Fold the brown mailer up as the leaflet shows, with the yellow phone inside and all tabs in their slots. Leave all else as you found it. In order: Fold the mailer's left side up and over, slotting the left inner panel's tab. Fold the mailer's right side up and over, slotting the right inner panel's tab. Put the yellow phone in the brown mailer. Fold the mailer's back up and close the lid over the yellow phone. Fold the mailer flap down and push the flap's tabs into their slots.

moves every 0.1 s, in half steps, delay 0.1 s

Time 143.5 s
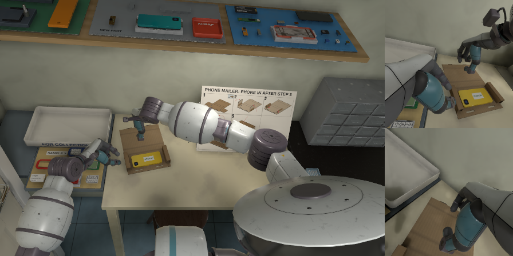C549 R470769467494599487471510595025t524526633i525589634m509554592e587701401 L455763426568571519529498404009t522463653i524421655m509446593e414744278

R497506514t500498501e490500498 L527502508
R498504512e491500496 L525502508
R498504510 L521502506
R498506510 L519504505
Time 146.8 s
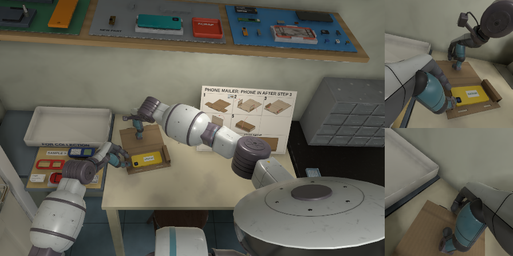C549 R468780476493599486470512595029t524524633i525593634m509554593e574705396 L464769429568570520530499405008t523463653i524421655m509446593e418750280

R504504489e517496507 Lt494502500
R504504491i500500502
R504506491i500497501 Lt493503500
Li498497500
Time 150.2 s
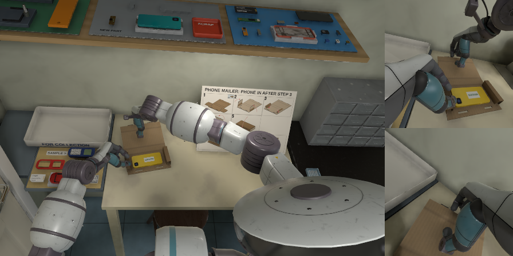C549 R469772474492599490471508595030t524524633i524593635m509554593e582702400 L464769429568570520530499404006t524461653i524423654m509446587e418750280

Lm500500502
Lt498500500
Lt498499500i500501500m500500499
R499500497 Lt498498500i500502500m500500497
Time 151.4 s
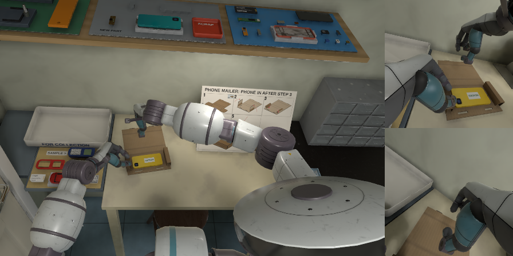C549 R472760467488599503474494596027t524524633i525588634m509554593e594699403 L464769429568570520530499404005t525460653i524424654m509446588e418750280

R513464449525498508500e553496508 Li499498501m500500502
R515468446523500507500e546502503
R513476445524500505500e536506501
R510484457520500504500e526506499 Lm500500501
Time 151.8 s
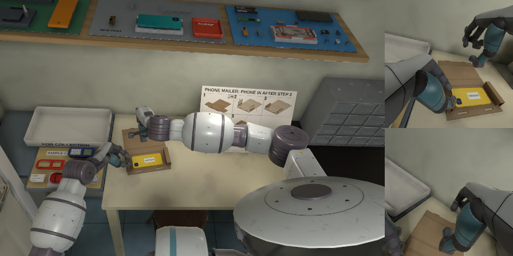C549 R475752456483596521474475593029t524524633i524592635m509554593e605698404 L464769429568570521530499405005t525461653i524424654m509446590e418750280

R500504496500500500500e502500501
R488518542479500494500e474488501
R479534569468500490500e449486499
R479542576463500490500e435490496
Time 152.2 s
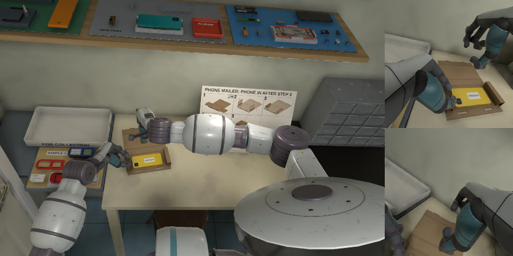C549 R475753458484597518474478594029t524524633i524592635m509554593e606698404 L464769429568570521530499405005t524461653i524424654m509446590e418750280

R480550567463500490500e428498491
R483548560465500491500 Lm500500501
R485542550469500492500
R487532544476502495500
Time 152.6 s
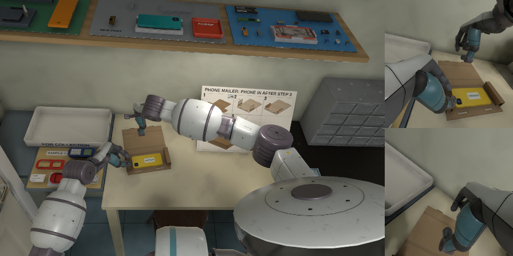C549 R471763470492599492473506596029t524524633i524592635m509554593e591697403 L464769429568570521530499405005t524461653i524424654m509446591e418750280

R492518527488502498500
R498508510
hold
hold
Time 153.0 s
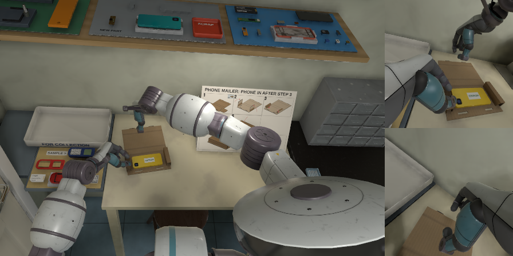C549 R470766474493598483474514595029t524524633i524592635m509554593e580697400 L464769429568570521530499405005t525461653i525424654m509446591e418750280

hold
hold
R497504503
R499504504
hold
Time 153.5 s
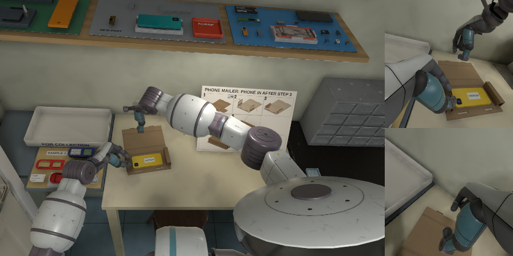C549 R470766474493598484474514595029t524524633i524592635m509554593e581698400 L464769429568570521530499405005t524461653i524424654m509446591e418750280

hold
R501534509500502500500
R503562514502504501500
R501570513e487528489
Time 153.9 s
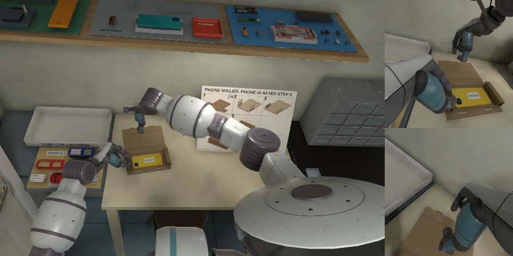C549 R470770475493598484475514596029t524524633i524592635m509554593e580699400 L464769429568570521530499405005t524461653i524424654m509446591e418750280

R499552508e488518491
R497536501
R501524498
R502514494
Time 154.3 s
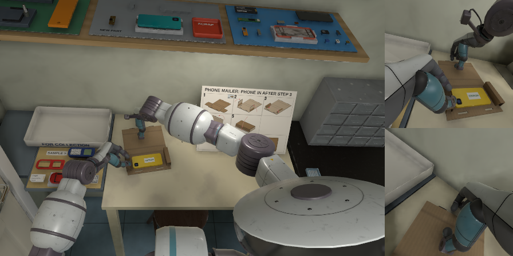C549 R470780476493599485475513596029t524524633i524592635m509554593e577703398 L464769429568570521530499405005t524461653i524424654m509446591e418750280

R504508491
R502506490i500500501
R501506492
Ri500500501
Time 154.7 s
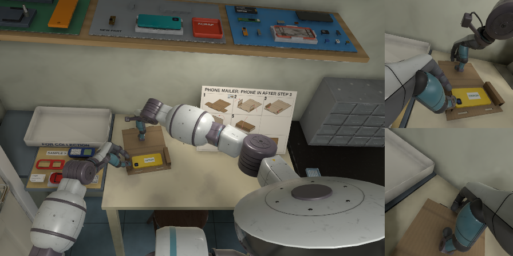C549 R471780475492599485475512596029t524524633i524593635m509554593e579704398 L464769429568570521530499405005t524461653i524424654m509446591e418750280

R500506496
R499500497
R498494499
R498486499i500498500
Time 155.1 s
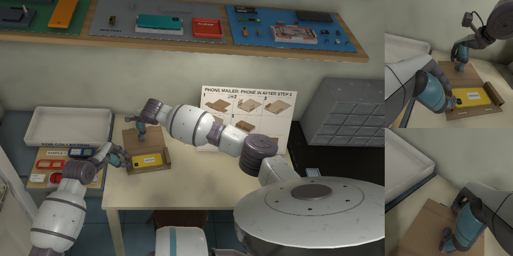C549 R471780474492599485475513596030t524524633i524594636m509554593e580704398 L464769429568570521530499405005t524461653i524424654m509446591e418750280

R499476497i500497500
R500464494
R501458492496500499500i501496499
R502470494e507478509
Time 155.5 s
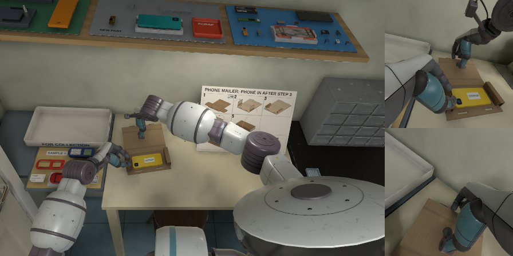C549 R471773473493599485476513596031t524524633i524595636m509554593e582702399 L464769429568570521530499405005t524461653i525425654m509446591e418750280

Ri501495499
Ri500495499
hold
R499500497i501494498
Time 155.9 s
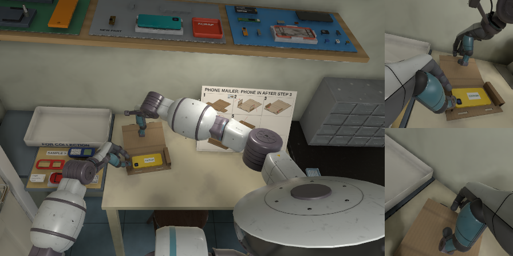C549 R472771473493598483476514596030t524524633i524594636m509554593e583700400 L464769429568570521530499405005t524461653i525425654m509446591e418750280

R500484489506500500500i501494498
R503466482512502502500
R506458474517500505500
R506460468519500505500
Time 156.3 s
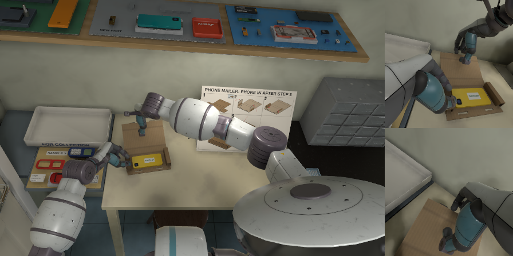C549 R472765471492599490476508597029t524524633i524593635m509554593e586698402 L464769429568570520530499404005t524461653i525425654m509446591e418750280

R508462462524500505500
R508466458526500506500i501494499e552488510
R507470454528498506500e548490508
R508474452526498506500e543498506
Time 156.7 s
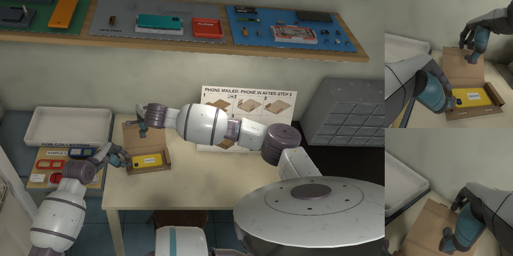C549 R474757464487599508477489597029t524524633i525593635m509554593e598696404 L464769429568570520529499404005t524461653i525425654m509446591e418750280

R509480450523500507500e535504503
R508486452519500505500
R507492455516498502500i500495499
R505498465512498502500
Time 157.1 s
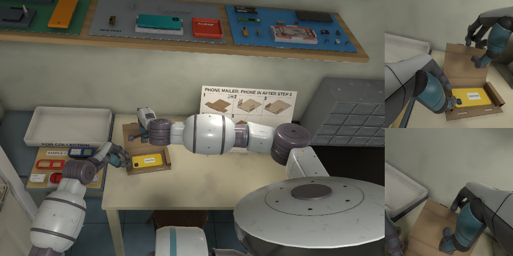C549 R476751455482595525478471593029t524524633i525592635m509554593e606696405 L464769429568570520530499404005t524461653i525424654m509446591e418750280

R497510501494500498500i500496499
R486526542477500493500e471490502
R480542567466500489500e453488499
R481554572461500489500e440498494
